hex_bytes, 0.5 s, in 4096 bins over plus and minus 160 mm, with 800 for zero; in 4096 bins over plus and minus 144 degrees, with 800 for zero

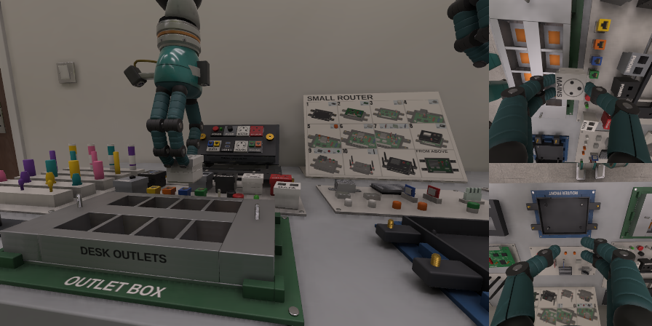R 264 -82 202, 0 100 0, -99 0 11, 30, tips 0 -24 146, 12 23 147, -12 23 147. L -93 35 308, 0 100 -1, 14 1 99, 40, tips 0 29 145, 12 -28 146, -12 -28 146. Base. Camera 133, 0 16 99, 100 0 0

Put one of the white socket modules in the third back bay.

800800800800800800C188008008008008008008008008006EC64E8E78007F9805CD5800800800800800800800800800800800800
